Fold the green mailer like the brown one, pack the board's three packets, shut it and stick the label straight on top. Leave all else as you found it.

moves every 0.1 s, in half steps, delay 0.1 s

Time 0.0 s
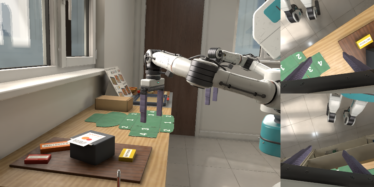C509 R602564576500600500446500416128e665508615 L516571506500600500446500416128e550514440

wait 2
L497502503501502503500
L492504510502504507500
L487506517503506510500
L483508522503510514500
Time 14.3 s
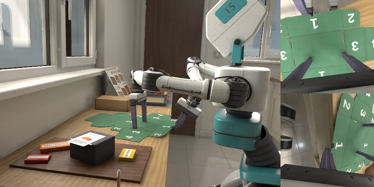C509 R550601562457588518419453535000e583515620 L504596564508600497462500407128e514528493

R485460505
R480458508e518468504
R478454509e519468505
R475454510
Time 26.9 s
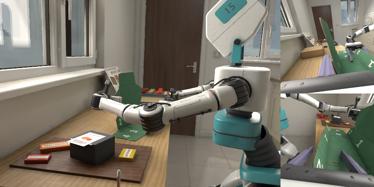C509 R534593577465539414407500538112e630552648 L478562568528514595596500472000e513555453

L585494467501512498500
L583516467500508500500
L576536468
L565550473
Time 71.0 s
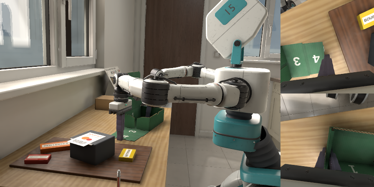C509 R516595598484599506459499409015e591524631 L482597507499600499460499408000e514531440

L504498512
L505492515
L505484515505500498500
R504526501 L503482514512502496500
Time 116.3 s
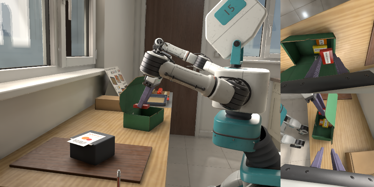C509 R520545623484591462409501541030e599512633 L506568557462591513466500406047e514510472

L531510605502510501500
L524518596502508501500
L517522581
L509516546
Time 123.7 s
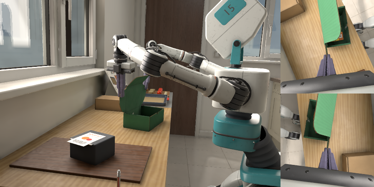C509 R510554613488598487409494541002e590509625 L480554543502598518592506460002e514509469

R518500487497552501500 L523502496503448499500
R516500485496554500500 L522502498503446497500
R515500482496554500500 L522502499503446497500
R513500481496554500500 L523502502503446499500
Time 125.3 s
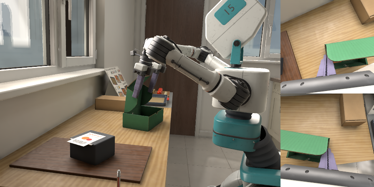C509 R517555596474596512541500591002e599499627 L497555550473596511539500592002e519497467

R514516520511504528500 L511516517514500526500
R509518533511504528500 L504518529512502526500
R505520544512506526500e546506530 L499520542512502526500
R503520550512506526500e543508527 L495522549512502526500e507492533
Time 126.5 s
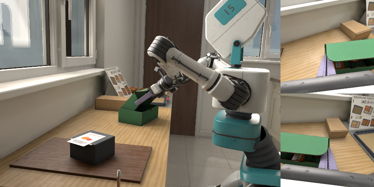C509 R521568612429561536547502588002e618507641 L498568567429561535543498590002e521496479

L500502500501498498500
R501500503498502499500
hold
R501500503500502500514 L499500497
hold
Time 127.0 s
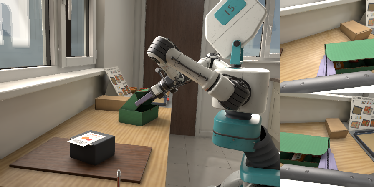C509 R521568612429561536547502588002e618508642 L498568567429561535543498590002e521497480

hold
hold
hold
hold
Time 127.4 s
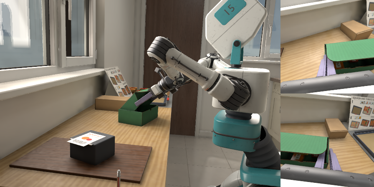C509 R521568613429561537547502588016e618508642 L498568567429561535543498590002e521497479

R503498497498500499500
R522488487497500497500
R540476485498498495540e529480502
R547474524500492494540e573494516
R545476564502484490540e614522532
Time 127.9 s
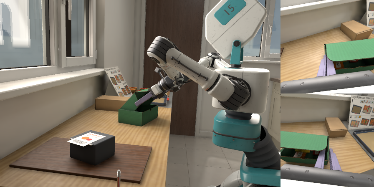C509 R526565611430562535547502588016e621506642 L498568567429561535543498590002e521497479

R530462558504466482540e611522522
R512444526506452477540e576504507
R497438501507446475529e535490498
R492442493508442473500
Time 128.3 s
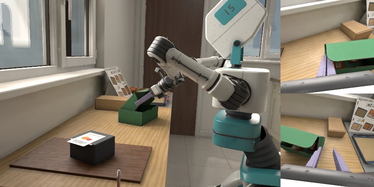C509 R532557621432570521526495597056e642509646 L498568567429561535543498590002e521497479

R483452483508442473500
R474460471508442473500
R465468461508442473500
R461474456508444473500
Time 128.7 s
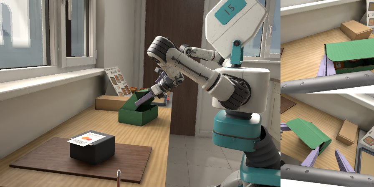C509 R529546617443582498482489598066e637504644 L498568567429561535543498590002e521497480

R460478453508444473500
R460484453507444475500
R462494454507444475500
R465506455507444475500
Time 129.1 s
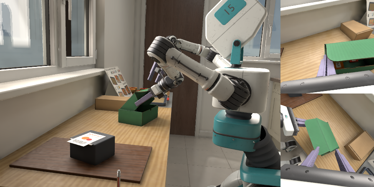C509 R520541607465592483441493580066e614498636 L498568567429561535543498590002e521497480

R470524455507444475500
R475534459508448478500
R484524475505468487500
hold
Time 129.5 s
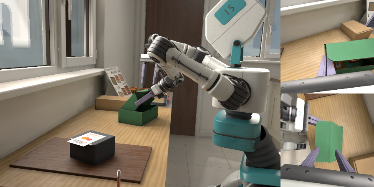C509 R514545597493597478413504549066e591500620 L498568567429561535543498590002e521497480

hold
hold
hold
R500500500
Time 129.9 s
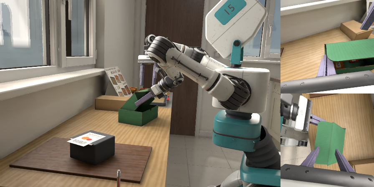C509 R513546596495598479411505545066e588501618 L498568567429561535543498590002e521497480

R500506500500498500500
R498518499
R498520499500498500500 L500500500502500501514
hold
R500502500
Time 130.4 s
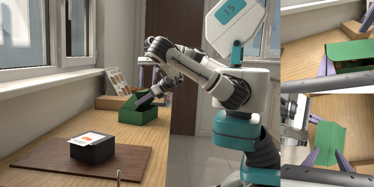C509 R513549596495598479410505544066e588502619 L498568567429561535543498590002e521497479

hold
hold
hold
R505506498 L515498493498500495500
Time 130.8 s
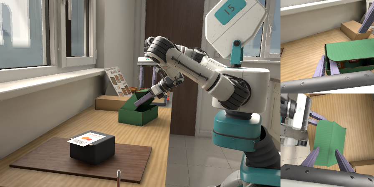C509 R513549596495598479410505544066e588502619 L498568567429561535543498590016e520497479

R516514491e518494515 L546494479493498485500
R521516491 L552492468491498484500
L532494465
L499500457497504497540e498494452
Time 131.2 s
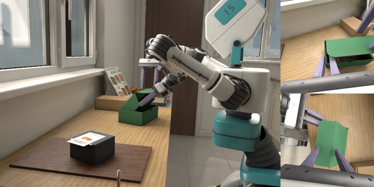C509 R516551595495598479410505544066e591501621 L506567563434567532542498591016e521495477

L470502442495514496540e492504407
L460502447487530495540e491514388
L464504472481544495540e495520404
L472506496477552494531e498520431
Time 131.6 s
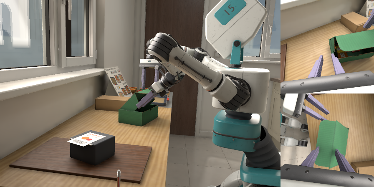C509 R516551595495598479410505544066e591502622 L502567552439571536552501585046e520495460

L472504507477556494500e498520452
L474504507477556494500
L475504505477556494500
L476504508477556494500
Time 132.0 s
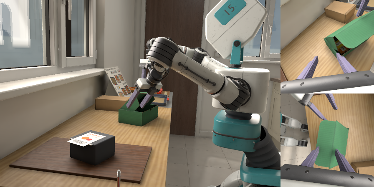C509 R516551595495598479410505544066e591502622 L496568552460581543581510557077e520500449

L476506508477556494500
L479508511475556493500
L482506513477558494500
L487508519477558494500
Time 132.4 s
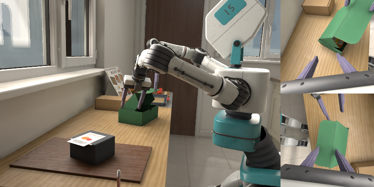C509 R516551595495598479410505544066e591502622 L490569554483590540598511518077e516505453

L491512524477556494500
L503518537477554494500
L514522548478554496500
L516518542484542496500
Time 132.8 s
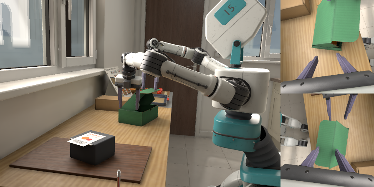C509 R516551595495598479410505544066e591502622 L489572560503596527597504474077e514510471

L509508521
L500502504499504502500
L498500499
hold
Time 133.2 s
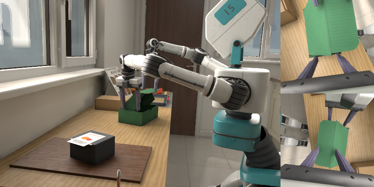C509 R516551595495598479410505544066e591502622 L491574565509598519590500456077e515512483

L498504499
L500514500500500500500
L500524500
L500526500
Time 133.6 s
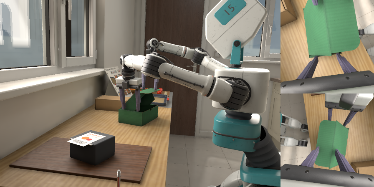C509 R516551595495598479410505544066e591502622 L491576565509598519590500456077e515513483

R500506500503500503500 L500520500
R500518500507502511500
R497528501508502518500
R497528501509500521500
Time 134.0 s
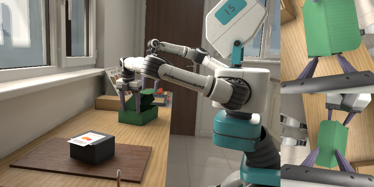C509 R516553595492598481410501544066e593501624 L491578565509598520590500456077e514514483

R497528503512500524500
R497534503514500526500
R495540502512500524500
R490538505508500518500
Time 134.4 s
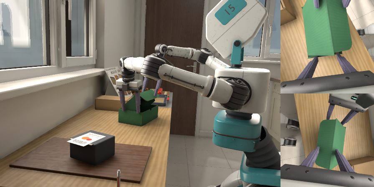C509 R516559595474596490412481544066e602501631 L491578565509598520590500456077e514514483

R484534509
R479532511497500497500
R477528511495500490500 L498518499
R479522511495500490500
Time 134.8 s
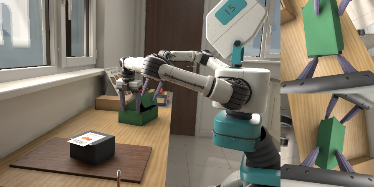C509 R514566596468594492414474543066e603504633 L491578565509598520590500456076e514514483

R484514509496500492500
hold
hold
hold
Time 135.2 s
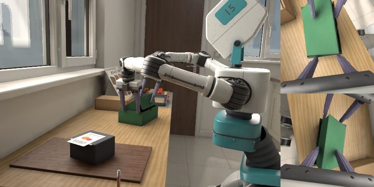C509 R511568597473596490412480544066e599506631 L491578565509598520590500456076e514514483

R495510502
R495514502
R500518500499498497500
R504520500498498495507
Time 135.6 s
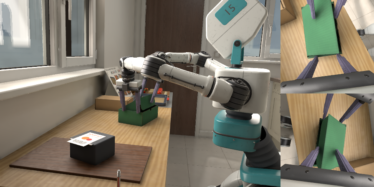C509 R511568597472596490412479544067e599506631 L491578565509598520590500456076e514514483

R507522498502500501500
R508524496507500511500
R510522497508500518500
R510518497507500515510e530492516
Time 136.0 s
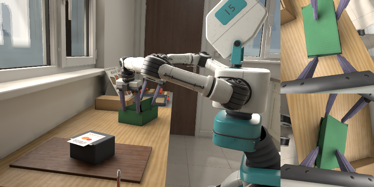C509 R513572596469595492413475542074e602507633 L491578565510598520590500456076e514514483

R514518492500500500500
R514518492493500485500
R514522492489500477500
R510520495488500476500
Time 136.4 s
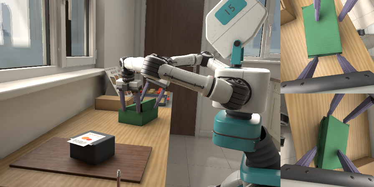C509 R515574595465594494414471542085e604506635 L491578565510598520590500456076e514514483

R505518498491500479500
R503516499494500483500
R503516499496500488500
R500518500
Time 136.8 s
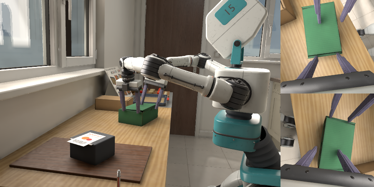C509 R516577595478597488411485544084e600509633 L491578565510598520590500456076e514514483

R500514500
hold
hold
R501474515496500492460 L487466482499502502460
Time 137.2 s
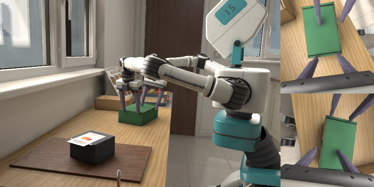C509 R516579595479597487411486544084e599509633 L491578565510598520590500456076e514514483

R500444534493500489460 L470422459506504502460
R498432552493500489460 L445424435520506503460e494476419
R496442567495500490500 L428464413530510505466
R495452577495500490462 L422492405534512506500
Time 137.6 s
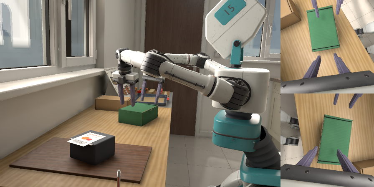C509 R516569602485598484410493544070e599508632 L485566557509596526588504453043e514510474

R496456575497500490500 L430498406533510508500
R498472546498500495500 L439498405532508512500
L445500401530506516500
L452500395529504519500
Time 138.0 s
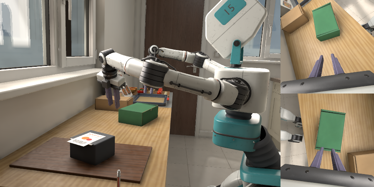C509 R515560616491598481410500544032e596507629 L470565536506587549584522450030e513518447

R500500500 L457500392528502521500
L463500392525498524500e555530397
L469500393524496526500
L476500393522496527500
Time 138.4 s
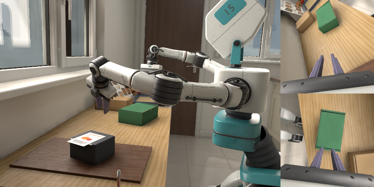C509 R515560616491598481410500544032e596507629 L460565513493575566577546456030e523526422

L481502391519494528500
L489502387517492530500
L496500383516490532500
L501500381513486535500
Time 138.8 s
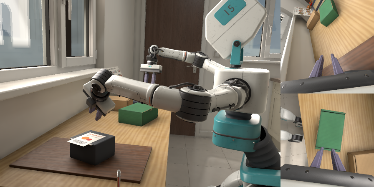C509 R515560616491598481410500544032e596508629 L456565489474560576566568469030e540533404

L508502381508484535500
L516504382506482534500
L522504382505480534500e612526467
L529504383500476534500
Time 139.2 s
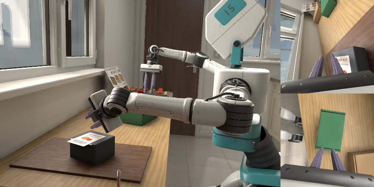C509 R515560616491598481410500544032e596508629 L458565463451544575549585482030e563536392

L534504387496474533500
L542508388493474531500
L542512394491474529500
L519538432494480521500
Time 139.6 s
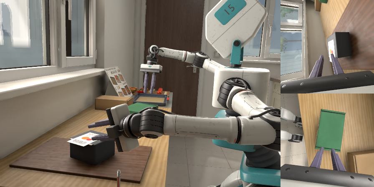C509 R515560616491598481410500544032e596507629 L465566438428530563529595487030e588545389

L494560476496488511500
L486546497
hold
hold
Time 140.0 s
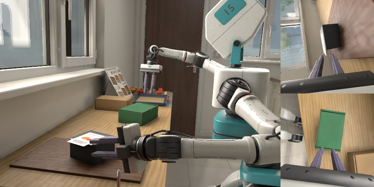C509 R515560616491598481410500544032e596507629 L466575429419524554520597487030e596554391

hold
L478500513
L459500525500498500500e460508498
L455500528e458508499
